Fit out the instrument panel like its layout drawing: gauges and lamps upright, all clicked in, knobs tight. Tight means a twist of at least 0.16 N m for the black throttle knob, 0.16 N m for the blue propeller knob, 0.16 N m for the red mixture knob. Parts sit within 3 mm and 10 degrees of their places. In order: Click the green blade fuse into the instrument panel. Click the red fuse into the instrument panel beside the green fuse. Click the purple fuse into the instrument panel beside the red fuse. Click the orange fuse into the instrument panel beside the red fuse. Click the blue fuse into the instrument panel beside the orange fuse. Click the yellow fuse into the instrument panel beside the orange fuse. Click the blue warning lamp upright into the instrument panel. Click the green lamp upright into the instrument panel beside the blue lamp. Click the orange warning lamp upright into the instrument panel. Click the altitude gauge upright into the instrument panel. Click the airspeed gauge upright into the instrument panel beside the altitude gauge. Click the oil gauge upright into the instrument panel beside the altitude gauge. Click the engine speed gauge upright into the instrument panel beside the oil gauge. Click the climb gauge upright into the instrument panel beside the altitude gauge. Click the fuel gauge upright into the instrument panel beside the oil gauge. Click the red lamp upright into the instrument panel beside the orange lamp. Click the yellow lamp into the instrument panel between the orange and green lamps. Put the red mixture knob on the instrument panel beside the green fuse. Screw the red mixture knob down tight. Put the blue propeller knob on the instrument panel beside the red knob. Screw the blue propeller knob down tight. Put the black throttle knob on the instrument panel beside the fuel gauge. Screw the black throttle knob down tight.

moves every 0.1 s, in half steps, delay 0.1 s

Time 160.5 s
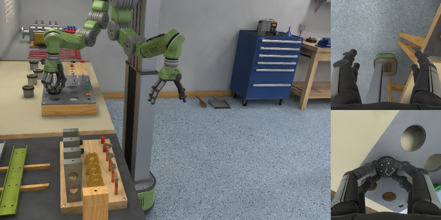C522 R373640642499600499552502585031t519475647i518522644m482522644r482479645e395587715 L514620583500600500408499461126t518574647i518426647m482426647r482574647e471578643

R501518506i500505504m500505504r500494503
R501506506t500494500i500514504m500514504r500485503
R501500506i500517503m500517503r500483502
R503498510500500500500i500518502m500518502
Ri500514501m500514501r500499500
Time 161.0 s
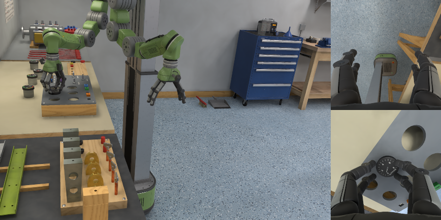C522 R373640642500600501552499585049t519469647i518534648m482535648r482464648e396587716 L513621581500600500408500461126t518574647i518426647m482426647r482574647e471578643

Ri500501499m500500499r500504499
Ri500494499m500494499r500505499
R500504500i500493499m500493499
R500514500
R500516500t500506500i500496499m500495499r500505500
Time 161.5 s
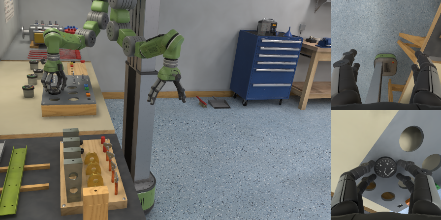C522 R374642643500600500552500585048t519469647i518532647m482532647r482468647e396587716 L513621582500600500408500461126t518574647i518426647m482426647r482574647e471578643

R500510503i500494500m500494500
R501504506t500506500r500505500
R501504506t500508498i500489498m500489498r500510498
Rt500524490i500468487m500467487r500533487
Rt500538481i500451473m500450472r500550472
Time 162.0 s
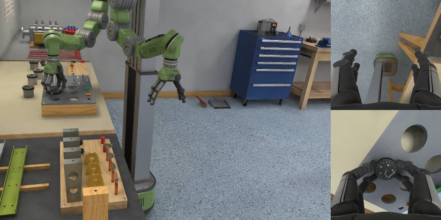C522 R373642643500600500552500585040t519473647i518529646m482529646r482472646e396588716 L513621582500600500408500461126t518574647i518426647m482426647r482574647e471578643

Rt499541477i500447467m500447466r500553466
Rt499539478i500448468m500447467r500552467
R502498504t499539479m500447468r500551468
R502492504
R502490504
hold
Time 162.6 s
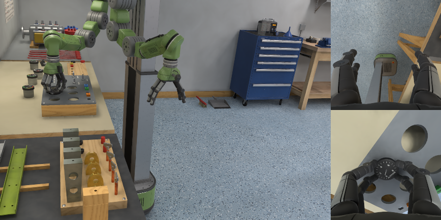C522 R373642643500600500552500585037t520475646i518528646m482528646r482473646e396588716 L513621581500600500408500461126t518574647i518426647m482426647r482574647e471578643

hold
R502494504t498530486i500458479m500457479r500542479
R502498504t499511497i500484496m500484496r500516496
Rt500499500i500500501m500500501r500500501
Rt500499500i500501500m500501500r500499500
R500500503t500499500i500501500m500501500r500500499
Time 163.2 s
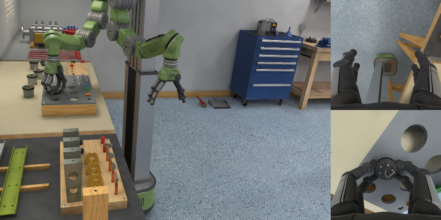C522 R374642643500600500552500585043t521472646i518530647m482530647r482470647e396588717 L513621582500600500408500461126t518574647i518426647m482426647r482574647e471578643

Rt500499499i500502499m500502499r500500499
Rt500495500i500505500m500505500r500496500
Rt499494500i500506500m500506500r500495500
Rt498495500i500504500m500504500r500494500
R500494503t498498500i500501500r500497500
R500490503r500499500
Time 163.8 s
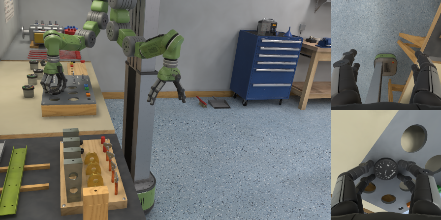C522 R373642643500600500552500585055t519465646i518536646m482536646r482464646e396588716 L513621582500600500408500461126t518574647i518426647m482426647r482574647e471578643

R500480503
R498474506t500496500i500503500m500503500r500497500
R485474524i500504500m500504500r500496500
R471478543
R457486560
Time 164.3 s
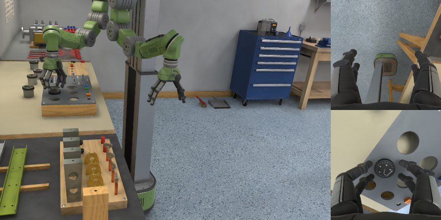C522 R370637647500600500552500585061t518462646i518539646m482539646r482461646e395587720 L513621582500600500408500461126t518574647i518426647m482426647r482574647e471578643

R448492571
R442496579t500499501
R440496583r500500501
R440498583
R438500581
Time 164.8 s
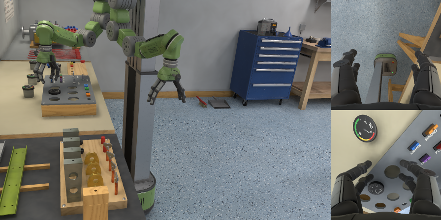C522 R353635670500600499552501585063t518460647i518539646m482539646r482461647e393590733 L513621582500600500408500461126t518574647i518426647m482426647r482574647e471578643

R437500583
R439498584
R440500583
R438500581
R437500583
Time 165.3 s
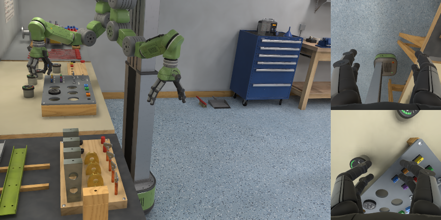C522 R338635690500600499552501585063t518461647i518539646m482539646r482461647e391591743 L513621582500600500408500461126t518574647i518426647m482426647r482574647e471578643

R439500584
R440504583
R441506581
R448510571
R458516558
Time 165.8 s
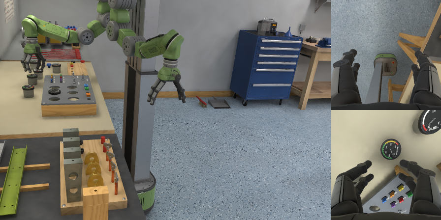C522 R322637711500600499552500585063t518461647i518539646m482539646r482461647e387590749 L513621582500600500408500461126t518574647i518426647m482426647r482574647e471578643

R476520537
R490518517
R498512506
R500506503
R502502501
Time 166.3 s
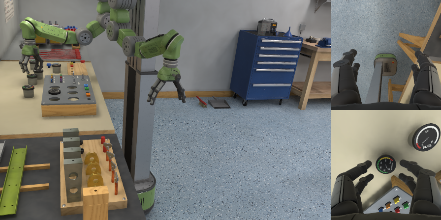C522 R318641716500600500552500585063t518461647i518539646m482539646r482461647e386592751 L513621582500600500408500461126t518574647i518426647m482426647r482574647e471578643

hold
hold
R500514503
R502528501
R502530501
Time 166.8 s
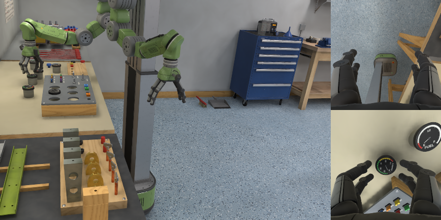C522 R318644716500600500552500585063t518461647i518539646m482539646r482461647e386593751 L513621582500600500408500461126t518574647i518426647m482426647r482574647e471578643

R500524503
R500516503
R500508503
hold
hold
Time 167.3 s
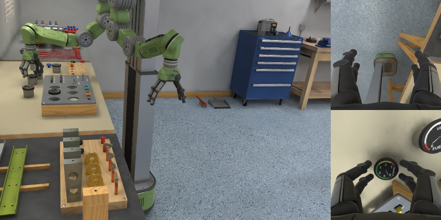C522 R318648716500600500552500585063t518461647i518539646m482539646r482461647e386594751 L513621582500600500408500461126t518574647i518426647m482426647r482574647e471578643

R500500503
Rt500505500i500495501m500495501r500505500
R500500503
Rt500505500i500495500m500495500r500505500
Rt500505500i500494500m500495500r500505500
Rt500505500i500494500m500495500r500505500
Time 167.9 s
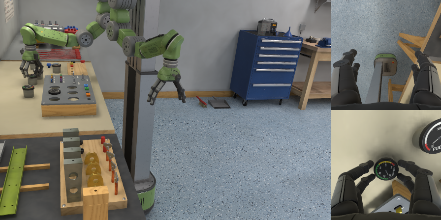C522 R318648716500600500552500585049t518468647i518532647m482533647r482467647e386594751 L513621582500600500408500461126t518574647i518426647m482426647r482574647e471578643

Rt500505500i500495500m500495500r500506500
Rt500506500i500499500m500495500r500506500
Rt500501499i500498499m500499499r500501499
Rt500516495i500476493m500477493r500523493
Rt500531487i500455479m500457480r500542480
Rt500541479i500445466m500446467r500554466
hold
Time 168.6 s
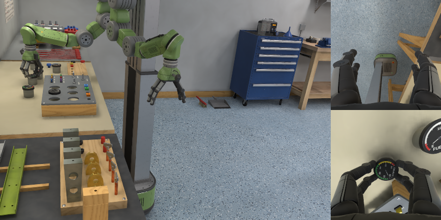C522 R318648716500600500552500585040t519472646i518529646m482528646r482473646e387594751 L513621582500600500408500461126t518574647i518426647m482426647r482574647e471578643

Rm500448468r500552467
hold
Rt498538481
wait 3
R500492503
R502480501
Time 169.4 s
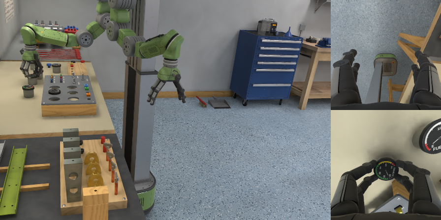C522 R318647716500600500552500585039t520474645i518529646m482527646r482474646e386594751 L513621582500600500408500461126t518574647i518426647m482426647r482574647e471578643

R504458498500504500500
R507438493500508500500
R519426477500510500500
R531426458500512500500
R543436437498514499500
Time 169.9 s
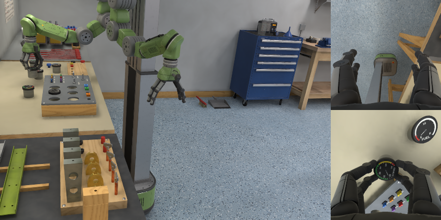C522 R323630709499600500560501580039t520474645i518529646m482527646r482474646e386589749 L513621582500600500408500461126t518574647i518426647m482426647r482574647e471578643

R554454423500514497500
R559470415501516498500
R559482412500516500500
R559492412498514499500
R562496411498514499500
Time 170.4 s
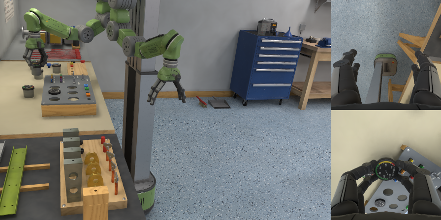C522 R339625684499600500570500571039t520474645i518529646m482527646r482474646e388586740 L513621582500600500408500461126t518574647i518426647m482426647r482574647e471578643

R562498411498516499500
R560498410498516499500
R560496410498514499500
R561496413498514499500i501446467m501448468r501551468
R561498413497516500500
